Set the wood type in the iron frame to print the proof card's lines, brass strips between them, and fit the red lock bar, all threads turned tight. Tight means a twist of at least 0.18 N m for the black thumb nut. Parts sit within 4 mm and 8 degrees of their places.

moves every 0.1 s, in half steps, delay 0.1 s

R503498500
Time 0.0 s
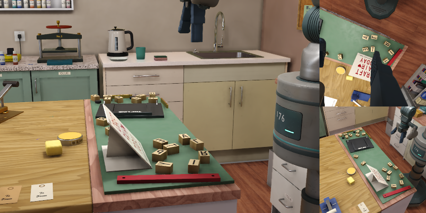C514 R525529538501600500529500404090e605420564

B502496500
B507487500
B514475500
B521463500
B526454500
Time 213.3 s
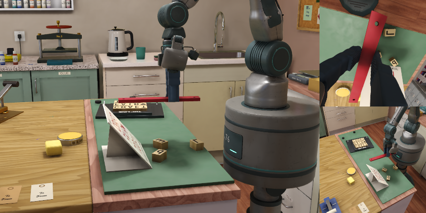C514 R509575557502599487513487402027e573449598

R479498613
R479498613504496502500
R476498612
R473498612503498500500
R471498611503496500500
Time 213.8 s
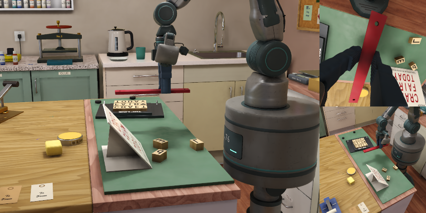C514 R503575587502599488516488402027e573449606

R468498611
R468496611503496500500
R468496611
R468498611503496500500
R468498611
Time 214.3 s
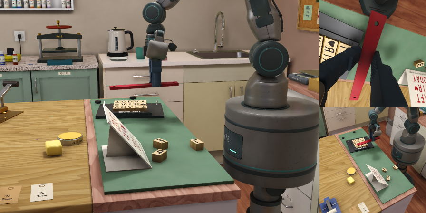C514 R494575616503599488520487403026e566451613

R468498611502498503500
R468500611502496503500
R468514611
R467528609503498500500
R469542605503496500500
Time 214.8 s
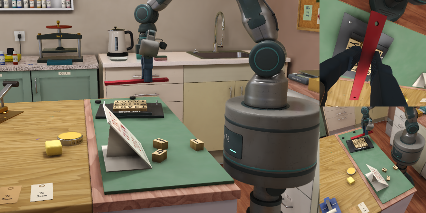C514 R486579645503599488522487403026e555456626

R471552599
R474556582
R478556561503498500500
R486552535
R492546516
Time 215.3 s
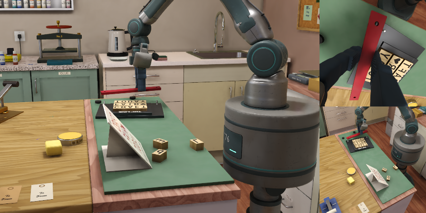C514 R480594664504599488524488404026e542467638

R498530504
R500514500
hold
hold
hold
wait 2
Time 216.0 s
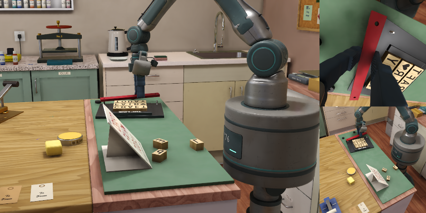C514 R479598665503599489525489404026e539469640

R504496495
R504496495500500503500
hold
hold
hold
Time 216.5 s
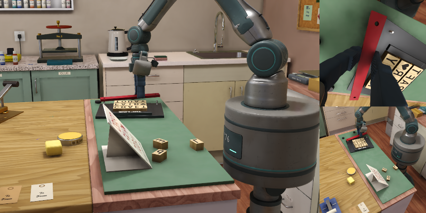C514 R479598665502599489525489404026e539469639

hold
R502496499
R502500499
R502504499
R502508499
R502508499
R502506499
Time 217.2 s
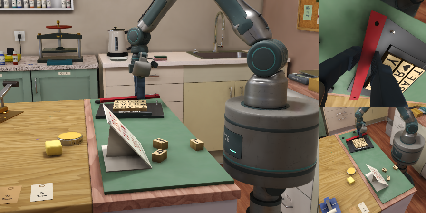C514 R479600665503599489525488404026e538470640

R502502499
hold
hold
hold
R504500499
R503502500
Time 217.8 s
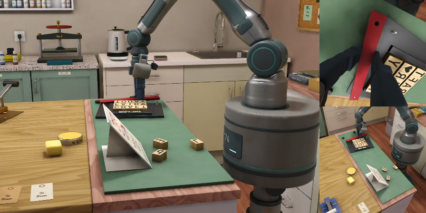C514 R479601665502599489525489404026e538470640

R502508499
R502512499
R503510498
R504506499500500497510
R503502498502500496506
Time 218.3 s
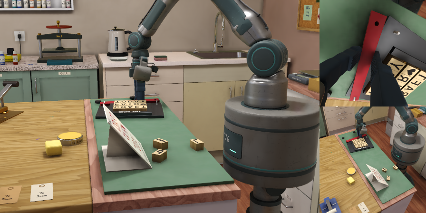C514 R479604665501599488525489404026e537471641

hold
R502502499
R503498500
hold
hold
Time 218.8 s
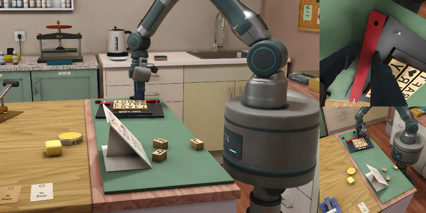C514 R479605665503599489525489404037e536472641

hold
hold
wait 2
R506496498
R513494498
R531494502497500500500
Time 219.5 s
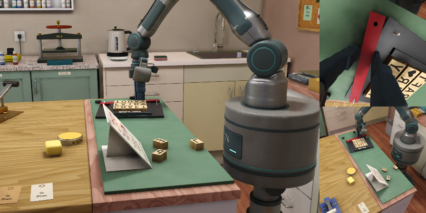C514 R480605665503599489525489404033e537471641

R548496507
R558498511497500500500
R560498513496500498500
R546498511
R528500507
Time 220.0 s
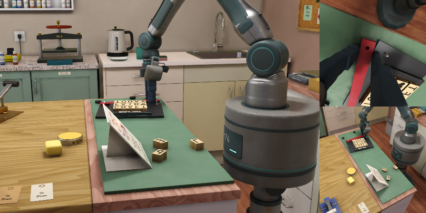C514 R493605668503599486525486404033e543468643

R512500503
R506498501500500500500
hold
R502498499500500500490
hold
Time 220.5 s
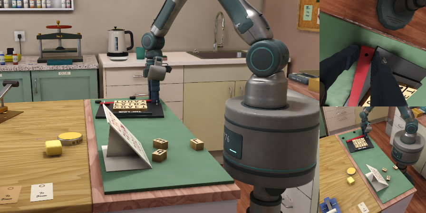C514 R494605668504599486525485404033e543468644

hold
hold
R502496499500500500492
R502496499500500500491
hold
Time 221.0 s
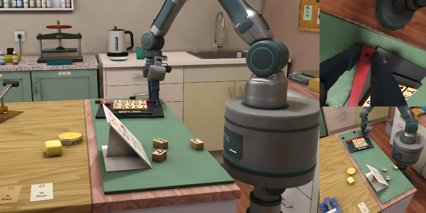C514 R494605668504599486525485404027e543468644

hold
R503494500
R503488500502500496500
R502476499503500490500
R502470496503502488500
R504474495503502490500
R503482490501504494500
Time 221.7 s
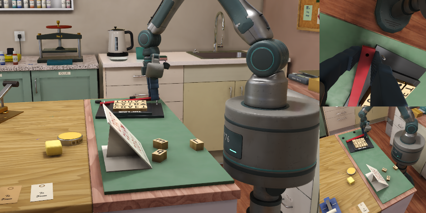C514 R494601668511599488523485404027e543467642

R506490478500512497500
R506496468500518500500
R506496461498520501500
R506496461498520501500
R505496469500514500500
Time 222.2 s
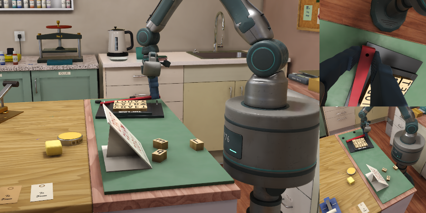C514 R495599661512598486509485402027e544465638

R504496482500508500500
R504496492498504501500
hold
hold
hold
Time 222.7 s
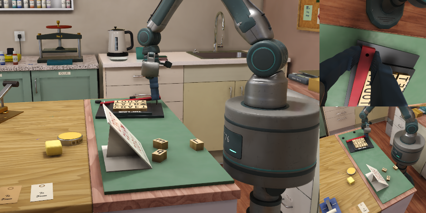C514 R495599658511598485504485401027e545465637

R502498499501500502500
hold
R502500499500500503500
R502502499501500504500
R503504500501500504500
R502504499501500504500
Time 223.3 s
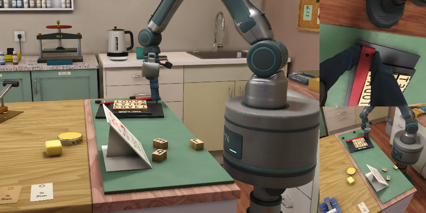C514 R495600658509599486504485401027e545464637

R502506499499500506500
R502506499499500506500
R502508499499500506500
R502508499501500504500
R502508499501500504500
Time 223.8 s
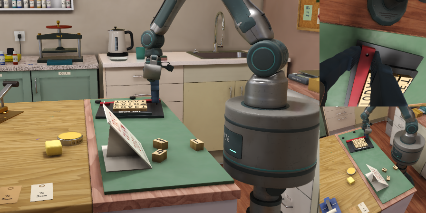C514 R495603658504599485505485401027e545465638

R502506499501500504500
R502504499500500503500
R502502499500500503500
hold
hold
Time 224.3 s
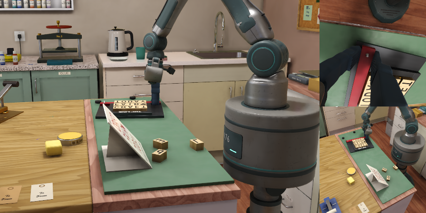C514 R495605658500599485505485401027e545465639

hold
R502498499500500500510
R502498499500500500505
hold
hold
R502498499
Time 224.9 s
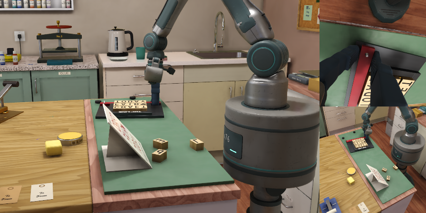C514 R495605658501599485505485401032e545465639

R502496496
R504488495
R505472496
R503468498
R502474499
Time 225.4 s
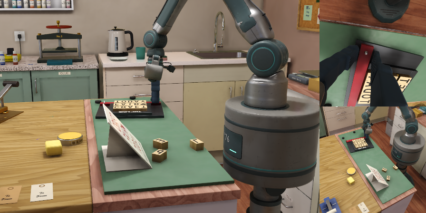C514 R495600657500599485505485401033e547463637

R502486499
hold
hold
R504492499
R503486500
R499478508500492500500
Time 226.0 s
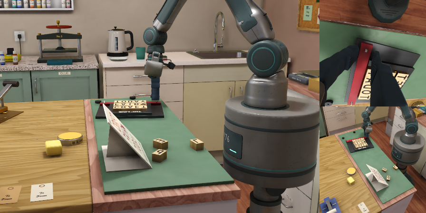C514 R495598657501599485505485401033e549462636

R490476520500480500503
R478482544500458500500
R463492567503438500500
R452498590503418500500
R448500601503406500500
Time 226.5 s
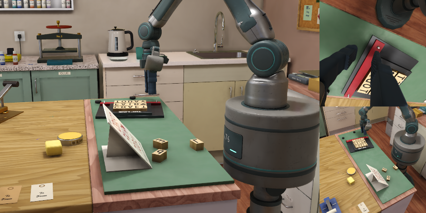C514 R488595669506599487540486410036e543467642

R445504603504402502500
R447510599502406503500
R458518581502424503500
R470522560504444502500
R482516533504466502500
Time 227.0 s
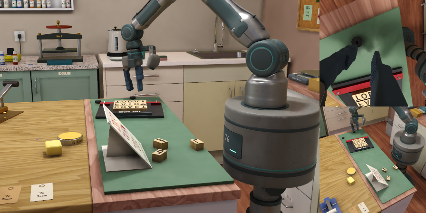C514 R475598694512599494593487466036e532482653

R492506513501484502500
R501500504
R503498500
hold
hold
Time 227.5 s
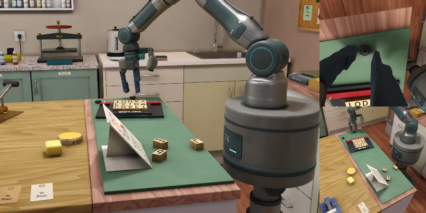C514 R473600697512599496597488477036e531484654

R502500499
R502504499
R503510500
R504516499
R504518499
R502518499
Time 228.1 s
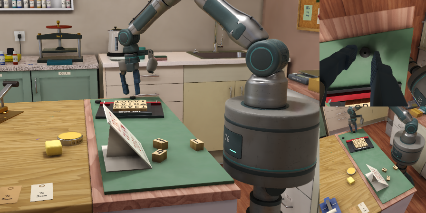C514 R473603697512599496596487477036e530485655

R502518499
R502516499
R500510500
R497502500
hold
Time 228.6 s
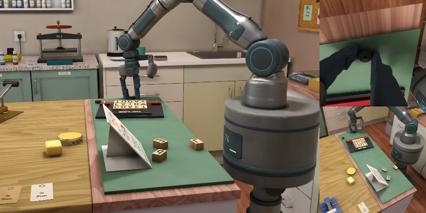C514 R472608698512599497596488477035e529488656

hold
R502498499501500502486
hold
hold
hold
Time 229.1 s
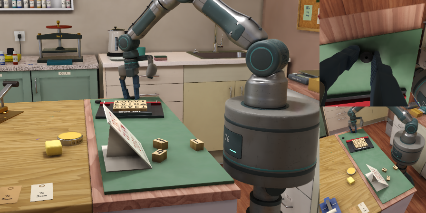C514 R472608698511599497597488477025e529487656

hold
R504496499500500500494
hold
hold
hold
R502488499
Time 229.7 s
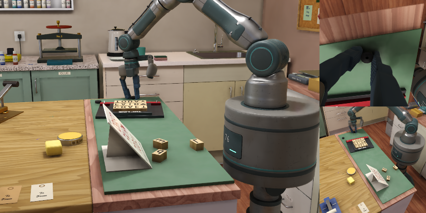C514 R472608698512599497597488477025e529487656

R502476499500498500500
R504452495500496500500
R510436487500490500500
R527434470500472500500
R545448449500450500500
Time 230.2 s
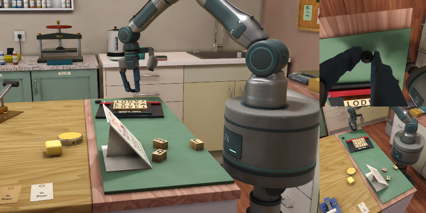C514 R474596695512599498598488487025e534479652

R562470426502426499500
R576488408502408499500
R585502400500400497500
R584510402499400498500
R571518418499414498500
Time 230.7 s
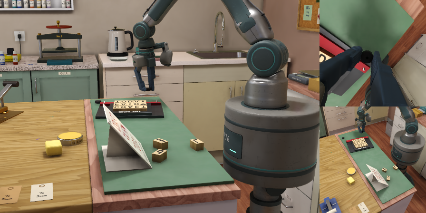C514 R494594672509599508576488563025e548462635

R555522437499434498500
R533518461499462498500
R516510481500482500500
hold
R504498499
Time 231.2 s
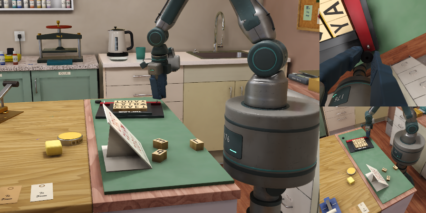C514 R501598663506599511551488585025e551459631

hold
hold
R502498499
R497498500
R492498503
R492498506
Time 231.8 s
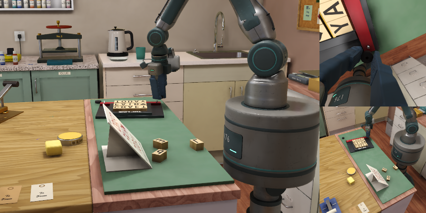C514 R501598663506599511551488585025e550459631

R494500505
R495500504
R492498503
R494498505
R495500504
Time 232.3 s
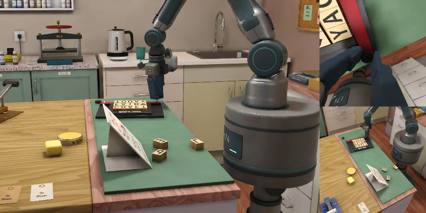C514 R498599665506599511551488585025e549461632

R498502501
R500502500
R502502499
R503504498
R503506498
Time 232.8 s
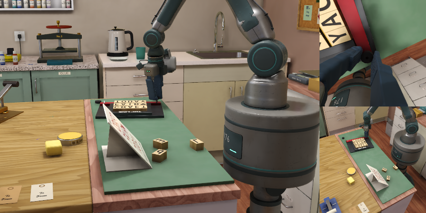C514 R498600665506599511551488585025e548461632

R503504498
R502498499
hold
hold
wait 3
R502496499498508501500
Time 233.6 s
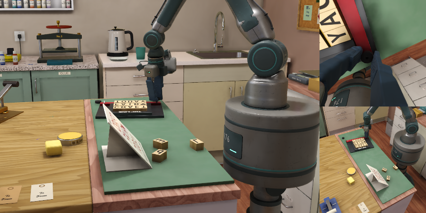C514 R498600665506599511551488585025e547462633

R503496498498522501500
R506498495500552500500
R510498493500580500500
R510498490500602500500
R508498487498614501500
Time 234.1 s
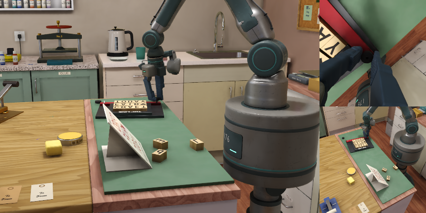C514 R499600664511599505588488545025e546462634

R506498485498618501500
R504498485498620501500
R500498483499620498500
R496496485497620500500
R495496486498620501500
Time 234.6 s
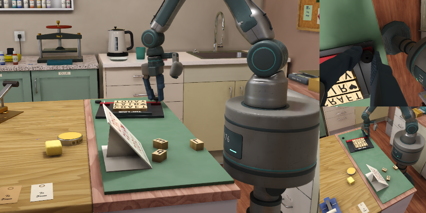C514 R499601660510599492580487441025e547463636

R492496489498620501500
R490498493498618501500
R489498496498618501500
R488498497500618500500
R487496500500618500500
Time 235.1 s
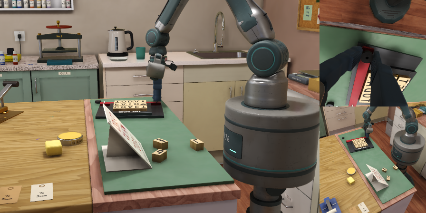C514 R496601658497599488483487402025e549462637

R490496503498618501500
R490496507498618501500
R492498509498616501500
R494498509500614500500
R497496510500610500500
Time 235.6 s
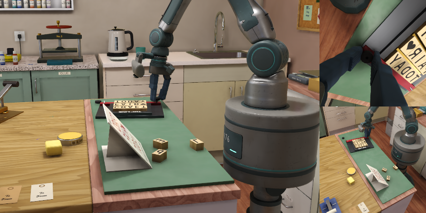C514 R493601660488599496406487469025e551460635

R501496512500606500500
R503498510500604500500
R506498511500604500500
R507498510500604500500
R509498508498604501500
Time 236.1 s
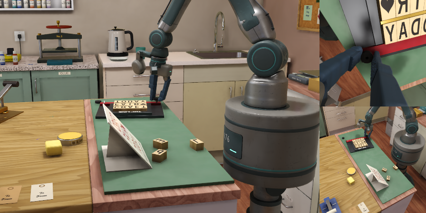C514 R493600664490599507421488560025e550460633

R510498507498604501500
R512498506500602500500
R512496503500592500500
R508496501500564500500
R506498501500538500510
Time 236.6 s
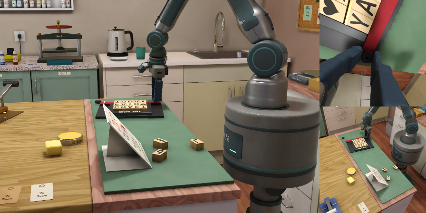C514 R496600665499599512491488599025e549461632

R504498499500518500509
R502498499
hold
R502498499500496500500
R501496502501486502500
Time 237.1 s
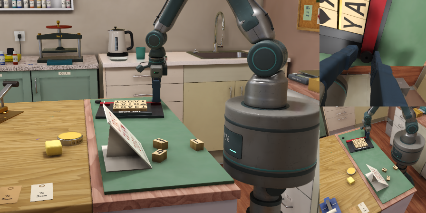C514 R496601665500599512498488599034e548461632

R501494504503468500500
R497496502504434502500
R489498496504404502500
R488496491504398502500
R490496490504404502500
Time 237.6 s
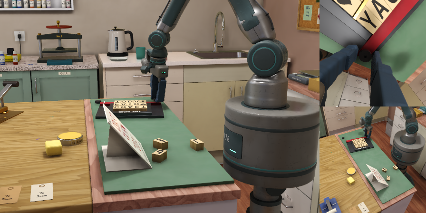C514 R493600665491599512440485578034e550460632

R493498488502408503500
R495498486502410503500
R496496488502410503500
R499496486501410504500
R502498486501410504500
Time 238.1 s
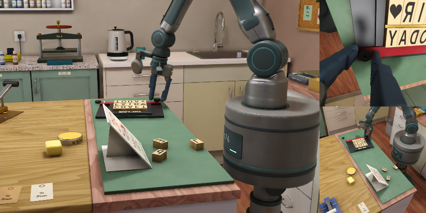C514 R491600662482598501402482508034e552459634

R504498485500410503500
R507498482500400503500
R510498483498390504500
R514498485500384503500
R516496488500382500500
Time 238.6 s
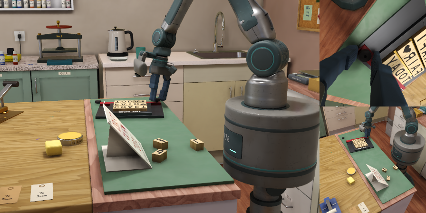C514 R493600658486598484437479425034e551461638

R520498490500380500500
R521498494500380500500
R522498499500380500500
R521498502502380499500
R519498506502382499500
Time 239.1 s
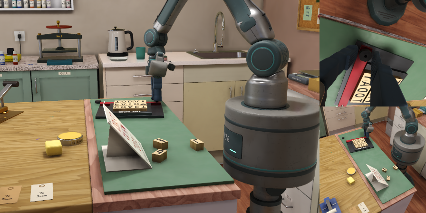C514 R498600657508598481539479410034e546464639

R517498510500382500500
R515498514500380500500
R512498516503380500500
R506496515503382500500
R503496518503382500500
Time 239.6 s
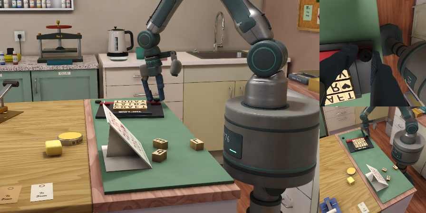C514 R501600661520598498598480495034e544464635

R499498518501382502500
R495498516500382500500
R491498512503382500500
R488498507503388500487
R491498502503416500500
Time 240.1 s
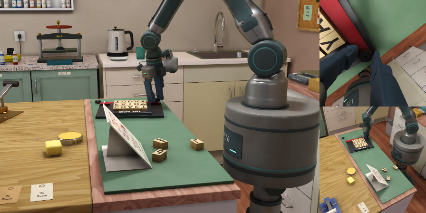C514 R498601665511598517550480584032e546462631

R493498500501450502500
R500498500500478500500
R500498500500492500500
R502498499500498500492
hold
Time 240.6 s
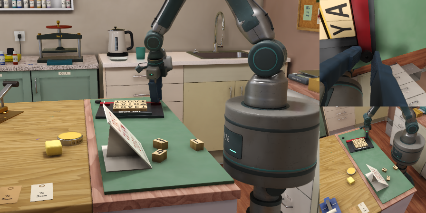C514 R497601665506598520529479593026e547461630

hold
hold
R504498499500508500500
R506498498500522500500
R509498496498554501500
R512498493498584501500
